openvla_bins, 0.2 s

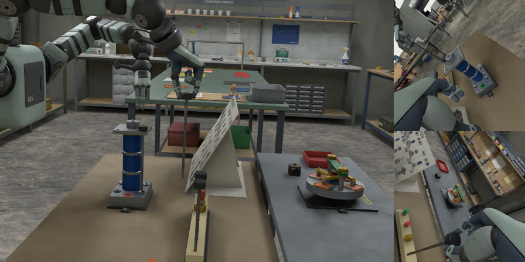R -23 -84 1068, -3 98 22, 90 -6 42, 11, tips 13 24 105, 13 56 105, 6 38 53, -9 36 47. L -192 -87 1556, -4 98 21, -21 -22 95, 52, tips 12 -7 105, 20 -71 105, 5 -71 105, -9 -34 55. Base. Camera 502, 4 -98 -21

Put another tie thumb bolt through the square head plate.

117 111 142 129 100 122 0 128 128 128 128 128 128 128 128 128 128 128 128 128 128 128 128 128 128 164 128 128 128 128 128 128 128 128 128 128 128 128 128 128 128
